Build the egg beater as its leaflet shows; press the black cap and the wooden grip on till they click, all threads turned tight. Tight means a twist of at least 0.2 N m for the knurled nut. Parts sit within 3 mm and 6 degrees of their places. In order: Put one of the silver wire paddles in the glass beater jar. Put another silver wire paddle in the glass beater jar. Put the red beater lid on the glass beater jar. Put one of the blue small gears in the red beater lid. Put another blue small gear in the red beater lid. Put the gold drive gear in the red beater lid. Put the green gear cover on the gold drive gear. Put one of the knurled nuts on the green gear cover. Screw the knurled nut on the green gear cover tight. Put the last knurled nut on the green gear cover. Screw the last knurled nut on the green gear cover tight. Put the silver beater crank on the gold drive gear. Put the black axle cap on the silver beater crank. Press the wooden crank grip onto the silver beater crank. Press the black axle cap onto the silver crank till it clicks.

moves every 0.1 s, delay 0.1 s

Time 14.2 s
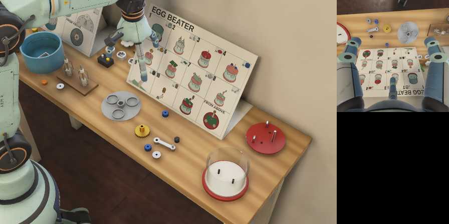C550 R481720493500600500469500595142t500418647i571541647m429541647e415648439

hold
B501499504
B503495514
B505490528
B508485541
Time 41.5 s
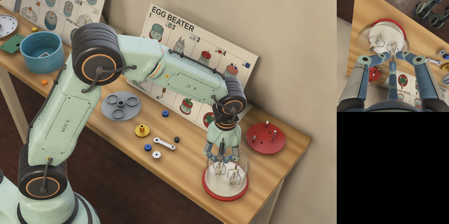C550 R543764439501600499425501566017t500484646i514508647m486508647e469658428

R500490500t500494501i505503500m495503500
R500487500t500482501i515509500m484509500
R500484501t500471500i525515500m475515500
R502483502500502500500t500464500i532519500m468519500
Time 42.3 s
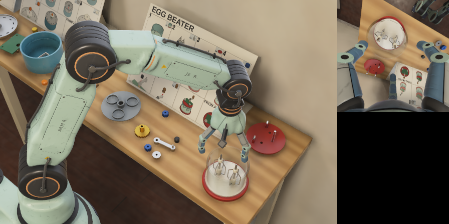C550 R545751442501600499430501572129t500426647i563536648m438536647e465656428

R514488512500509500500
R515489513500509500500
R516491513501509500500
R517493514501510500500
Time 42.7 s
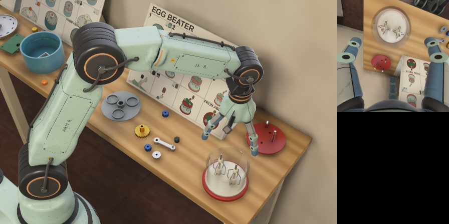C550 R551746447501600499441501581142t500419646i571541647m429541647e469658429

R517496514500510500500
R518497515500509500500
R518498515501509500500
R517500514501510500500
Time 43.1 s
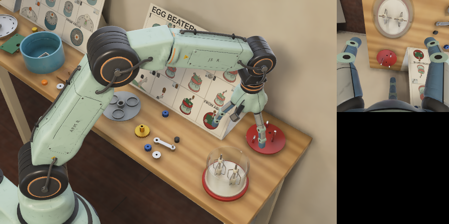C550 R559744454501600499453501588142t500419646i571541647m429541647e476663432

R517502514500510500500
R518503514500509499500
R517505514500509499500
R516507514501509500500
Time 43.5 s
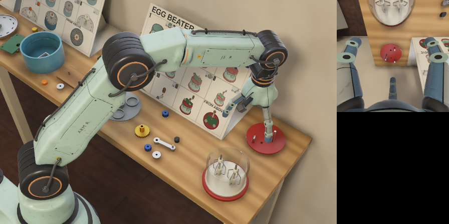C550 R567744460501600499467501594142t500419646i571541647m429541647e483669435

R517509514501509500500
R516511513500510499500
R515513512500510499500
R513514511501509500500
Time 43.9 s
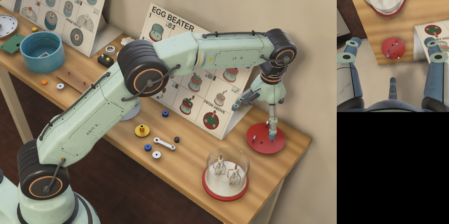C550 R574749466501600499482501598142t500419646i571541647m429541647e491677438

R512516510501509500500
R512518509500510500500
R510519509500510499500
R509520507500509499500
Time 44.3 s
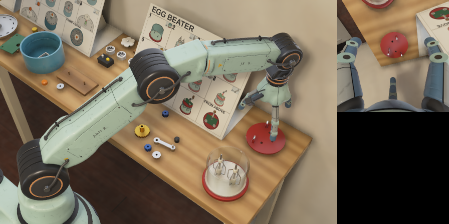C550 R580757471500600500498500600142t500419646i571541647m429541647e498688442

R507520506500509500500
R506522505501509500500
R505522504501509500500
R504521503500509499500
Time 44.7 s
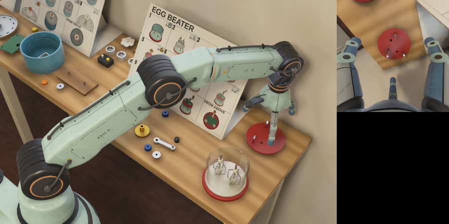C550 R582767473500600500512500599142t500419646i571541647m429541647e502694443

R503520502500509499500
R501519501500506500500
R501516501
R501513501
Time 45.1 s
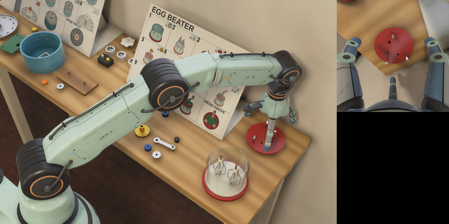C550 R583775474500600500521500598142t500419646i571541647m429541647e503697444

R500511500
R500508500
R500505500
hold
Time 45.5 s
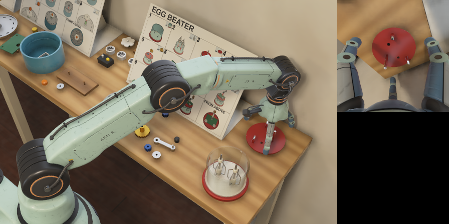C550 R583779474500600500521500598142t500419646i571541647m429541647e504699444

hold
hold
R500500500500501500500
hold
hold
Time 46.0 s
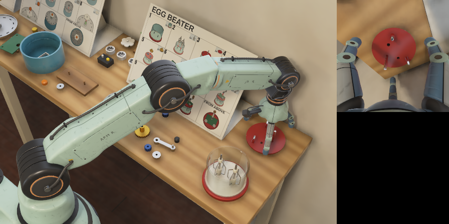C550 R583779474500600500521500598142t500419646i571541647m429541647e504699444

R501508501t500503500i497498500m503498500
R501517502t500507502i492495503m508495503
R501520502t500503500i498499500m502499500
R500517501t500507502i492495503m508495503
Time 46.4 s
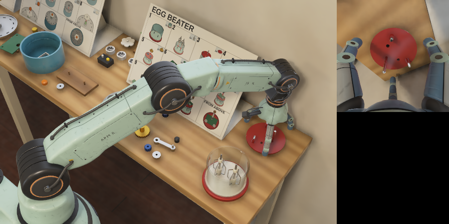C550 R584784475500600500522500598137t500423647i566538648m434538648e505701445

R500511500t500502499i500500498m501499498
R500506500t500509499i493496498m507496498
Rt500508499i495497498m506497498
Rt500509499i492496499m507496499
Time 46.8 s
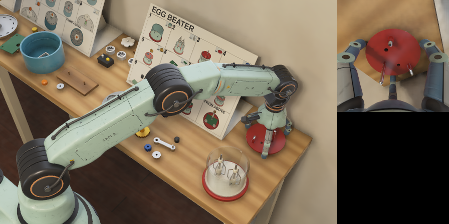C550 R584788475500600500522500598128t500428647i562536648m438535647e505703445

Rt500498500i502501500m501500500
Rt500505502i488493502m512493502
Rt500515503i476485502m524486501
Rt500524502i466480500m533481499
Ri468482499
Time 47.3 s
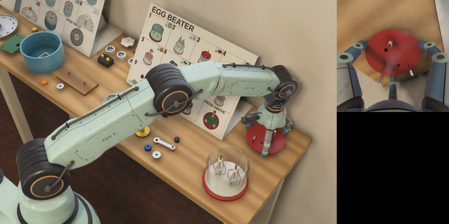C550 R584788475500600500522500598119t500431647i559534647m443532647e505703445

Ri468482499m531483498
R500499499
R500493499
R499483499501499500500
R497470497501489500500
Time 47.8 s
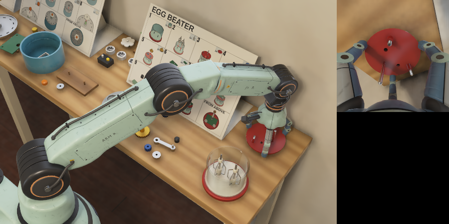C550 R583786475500600500521500598118t500431648i559534647m444532647e505702445

R494461493500478500500
R489457488500472500500
R484457483500470500500
R479460479499469500500
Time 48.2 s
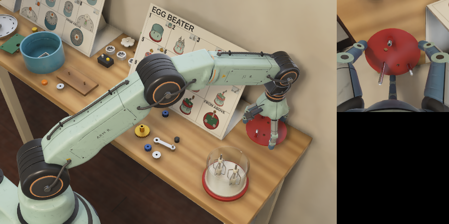C550 R580769471501600501488499599118t500431648i559534647m444532647e500692442

R476464475499469500500
R474468472499469501500
R472473470499469501500i469481499m530483498
R471478468500468501500
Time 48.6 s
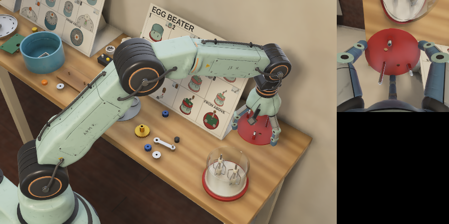C550 R568753457501600500439500579118t500431648i559534647m444532647e486671435

R468483466500468501500
R468490465499469500500
R468496465499470500500
R473506471499475501500
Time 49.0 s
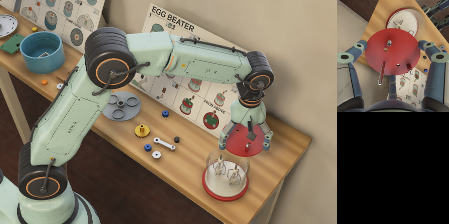C550 R555748444501600501411501546118t500431648i559533647m444531647e475662429

R479515478499481501500
R489518488499490501500
R496516495
R499510499500499500500
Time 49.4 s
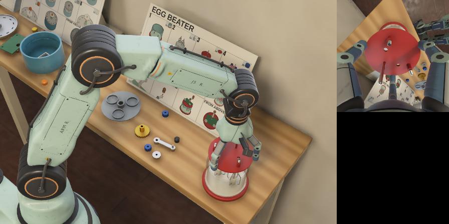C550 R548755435500600500403500524118t500431648i559533647m444531647e469658426

hold
hold
hold
hold
R499505500
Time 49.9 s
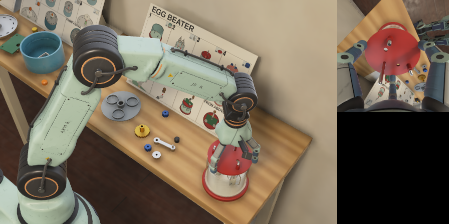C550 R548756435500600500403500524118t500431648i559533647m444531647e469658426

R498511501
R499513501
R500514500
R500513500499500499500
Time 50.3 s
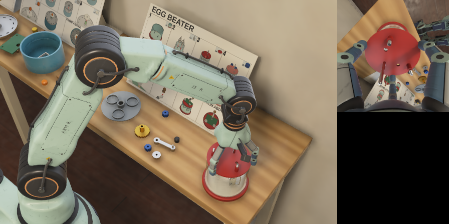C550 R547761436500600500403500524118t500431648i559533647m444531647e471659427

R500511500
R500506501
R499502500
hold
